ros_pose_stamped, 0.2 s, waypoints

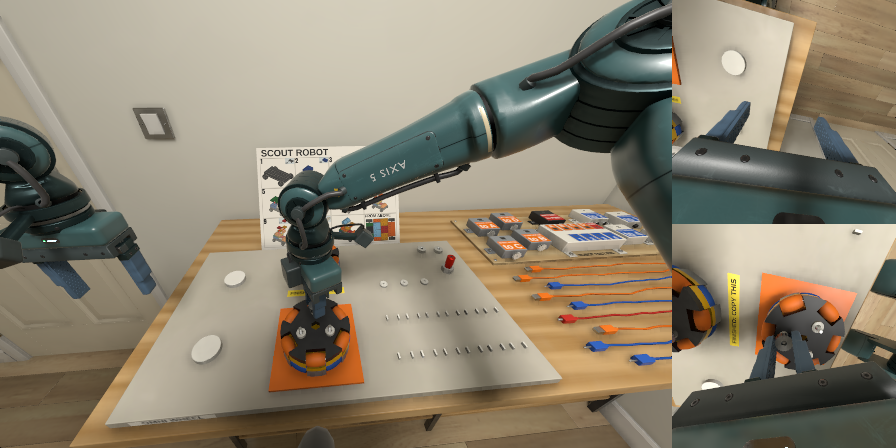R 385 13 89, 0 0 -100, -91 -42 0, 22. L 385 323 158, 0 0 -100, -1 100 0, 90. Base. Head -4 32. Camera 118 -6 425, 84 -6 -53, -7 -100 0
right_pose: {position: {x: 0.3853, y: 0.0132, z: 0.0892}, orientation: {x: -0.843, y: 0.539, z: 0.000, w: 0.001}}
right_gripper: {position: 0.0224}
left_pose: {position: {x: 0.3847, y: 0.3232, z: 0.1578}, orientation: {x: -0.006, y: 1.000, z: 0.001, w: 0.002}}
left_gripper: {position: 0.0900}
base: {forward: 0.0000, left: 0.0000, turn_left: 0.000}
head: {pan: -0.069, tilt: 0.561}

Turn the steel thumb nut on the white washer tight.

right_pose: {position: {x: 0.3855, y: 0.0128, z: 0.0884}, orientation: {x: -0.858, y: 0.514, z: 0.000, w: 0.001}}
right_gripper: {position: 0.0126}
left_pose: {position: {x: 0.3851, y: 0.3231, z: 0.1578}, orientation: {x: -0.006, y: 1.000, z: 0.001, w: 0.002}}
base: {forward: -0.0002, left: 0.0000, turn_left: 0.000}
head: {pan: -0.067, tilt: 0.564}
